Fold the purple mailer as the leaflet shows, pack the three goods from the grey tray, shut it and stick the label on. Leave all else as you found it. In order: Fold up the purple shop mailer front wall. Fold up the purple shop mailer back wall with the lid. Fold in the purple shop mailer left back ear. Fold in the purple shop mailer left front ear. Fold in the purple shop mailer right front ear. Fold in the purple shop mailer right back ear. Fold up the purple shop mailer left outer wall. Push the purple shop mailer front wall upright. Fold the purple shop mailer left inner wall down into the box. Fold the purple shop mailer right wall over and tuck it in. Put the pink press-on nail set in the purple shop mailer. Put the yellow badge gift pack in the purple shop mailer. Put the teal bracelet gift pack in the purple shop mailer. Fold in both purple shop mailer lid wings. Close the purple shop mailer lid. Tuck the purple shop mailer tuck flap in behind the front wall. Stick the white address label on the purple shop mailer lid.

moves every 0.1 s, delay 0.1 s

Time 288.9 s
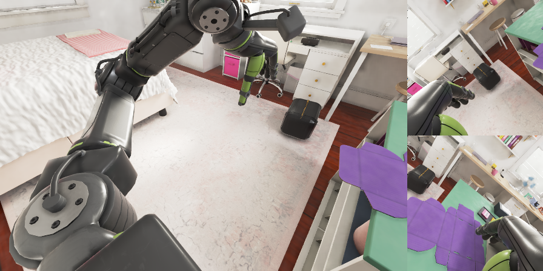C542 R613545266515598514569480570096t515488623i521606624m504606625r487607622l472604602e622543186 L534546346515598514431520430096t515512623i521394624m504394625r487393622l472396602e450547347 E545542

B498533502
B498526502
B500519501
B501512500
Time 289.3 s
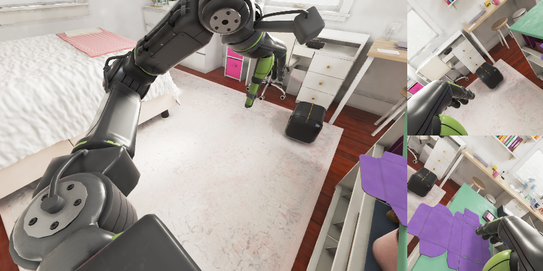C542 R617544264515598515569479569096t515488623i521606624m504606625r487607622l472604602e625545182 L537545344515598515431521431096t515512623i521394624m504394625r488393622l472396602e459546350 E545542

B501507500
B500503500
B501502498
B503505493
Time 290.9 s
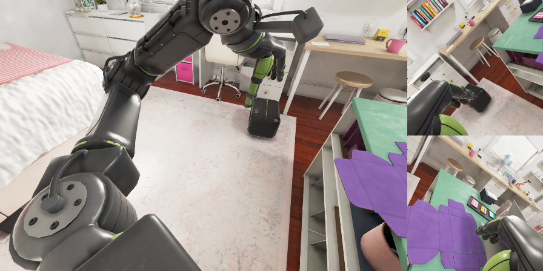C542 R617545265515598515569479570096t515488623i521606624m504606625r487607622l472604602e625545183 L537545344515598515431521431096t515512623i521394624m504394625r488393622l472396602e455546347 E545542

B540552435
B541553433
B543555431
B544556429
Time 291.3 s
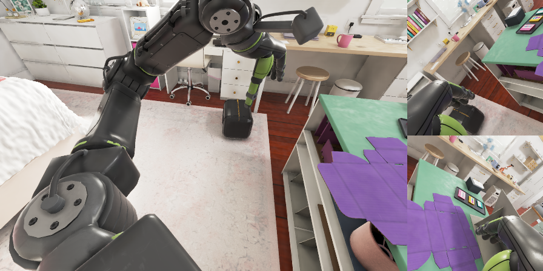C542 R617545265515598515569479570096t515488623i521606624m504606625r487607622l472604602e626545183 L537545344515598515431521431096t515512623i521394624m504394625r488393622l472396602e455546346 E545542

B545557428
B546558427
B546559426
B546558427
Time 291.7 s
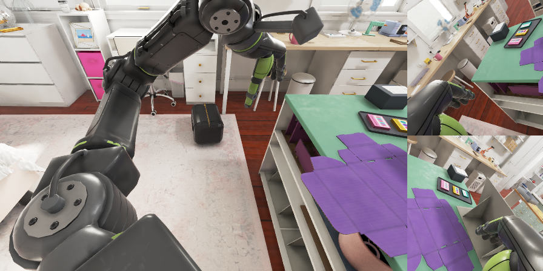C542 R617545265515598515569479569096t515488623i521606624m504606625r487607622l472604602e626545183 L537545344515598515431521431096t515512623i521394624m504394625r488393622l472396602e455546345 E545542

B545558428
B545557428
B544556429
B543555431
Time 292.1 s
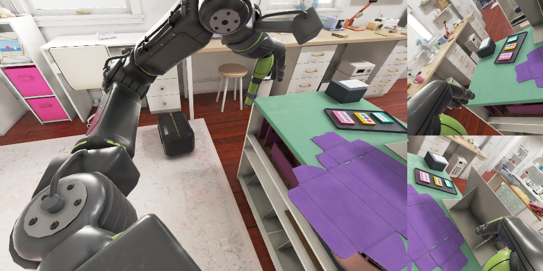C542 R617545265515598515569479570096t515488623i521606624m504606625r487607622l472604602e626545183 L537545344515598515431521431096t515512623i521394624m504394625r488393622l472396602e455546345 E545542

B542554433
B540552435
B538549438
B537547441
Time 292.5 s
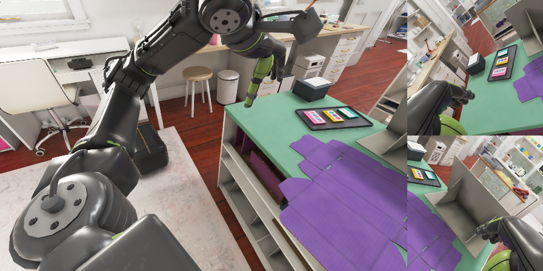C542 R617545264515598515569479570096t515488623i521606624m504606625r487607622l472604602e626545183 L537545344515598515431521431096t515512623i521394624m504394625r488393622l472396602e455546346 E545542

B534545444
B531542448
B529539453
B526535457
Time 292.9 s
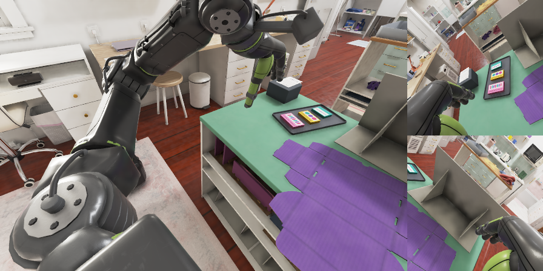C542 R617545264515598515569479570096t515488623i521606624m504606625r487607622l472604602e624545183 L537545344515598515431521431096t515512623i521394624m504394625r488393622l472396602e457546350 E545542

B523531461
B520528466
B518524471
B514519476
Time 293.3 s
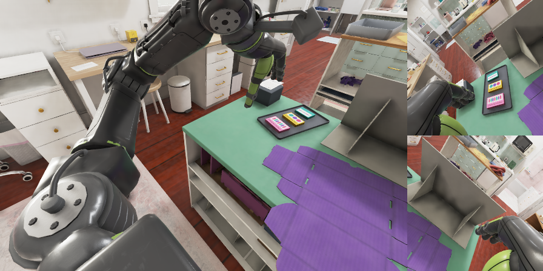C542 R617545264515598515569479570096t515488623i521606624m504606625r487607622l472604602e624545183 L537545344515598515431521431096t515512623i521394624m504394625r488393622l472396602e457546350 E545542

B511515481
B508511487
B504507492
hold
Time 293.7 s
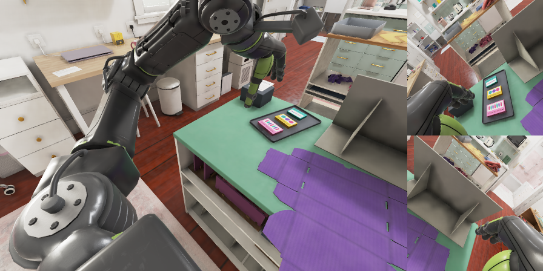C542 R617545264515598515569479570096t515488623i521606624m504606625r487607622l472604602e624545183 L537545344515598515431521431096t515512623i521394624m504394625r488393622l472396602e457546350 E545542

hold
hold
hold
hold
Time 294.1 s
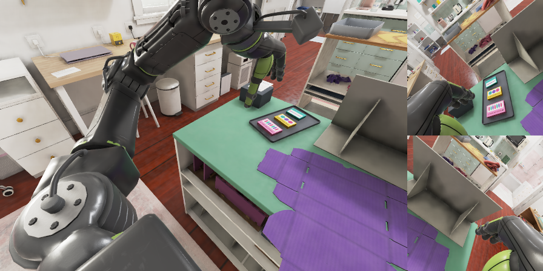C542 R617545265515598515569479569096t515488623i521606624m504606625r487607622l472604602e624545184 L537545344515598515431521431096t515512623i521394624m504394625r488393622l472396602e457546351 E545542

hold
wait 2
E496501
E477507
E446516
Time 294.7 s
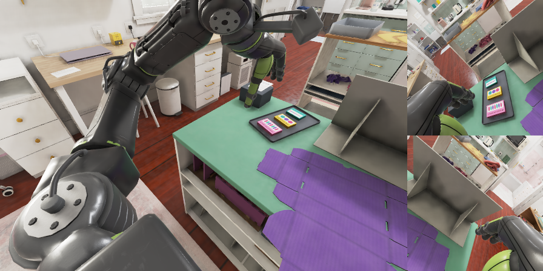C542 R617545265515598515569479570096t515488623i521606624m504606625r487607622l472604602e624545184 L537545344515598515431521431096t515512623i521394624m504394625r488393622l472396602e457546350 E545542

E412525
E386533
E376536
E383534
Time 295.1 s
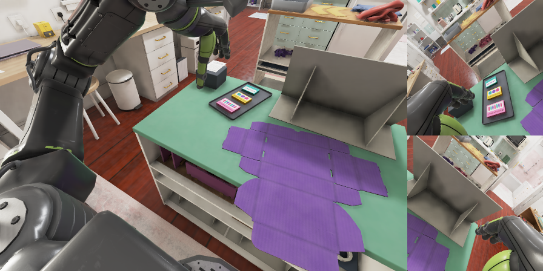C547 R601543299510598519544479587096t515488623i521606624m504606625r487607622l472604602e632544224 L500543350509598519456521413096t515512623i521394624m504394625r488393622l472396602e422544332 E527547

E407527
E443516
hold
hold
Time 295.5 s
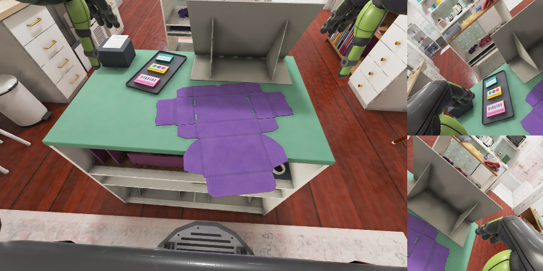C554 R563541336501598521503479598096t515488623i521606624m504606625r487607622l472604602e623541281 L450541339501598521497521402096t515512623i521394624m504394625r488393622l472396602e387542290 E502554

hold
hold
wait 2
B499499501
B495494505
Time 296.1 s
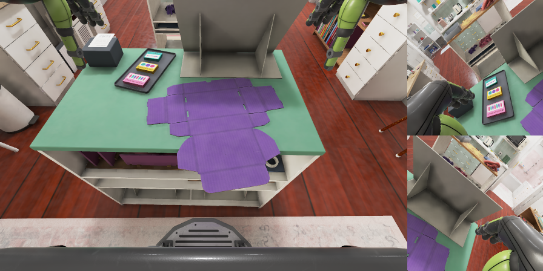C555 R559541338500598521500479598096t515488623i521606624m504606625r487607622l472604602e622541285 L447541338500598521500521402096t515512623i521394624m504394625r488393622l472396602e386542286 E500555

B488486511
B484481514
B488486510
hold
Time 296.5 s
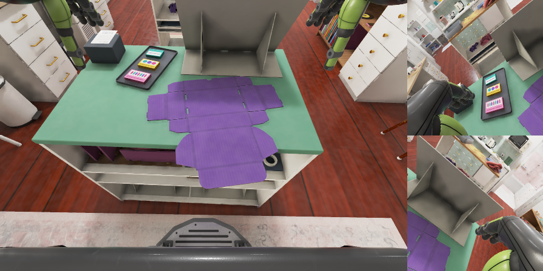C555 R560541338500598521500479598096t515488623i521606624m504606625r487607622l472604602e622541285 L447541337500598521500521402096t515512623i521394624m504394625r488393622l472396602e386542286 E500555

hold
hold
hold
hold
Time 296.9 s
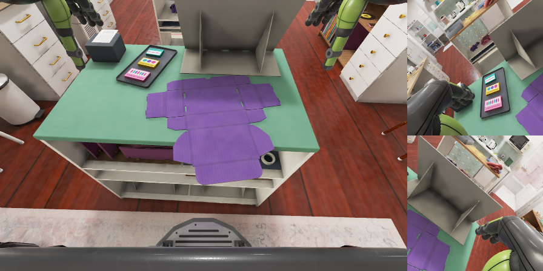C555 R559541338500598521499479598096t515488623i521606624m504606625r487607622l472604602e622541285 L447541338500598521500521402096t515512623i521394624m504394625r488393622l472396602e386542285 E500555

hold
hold
hold
hold
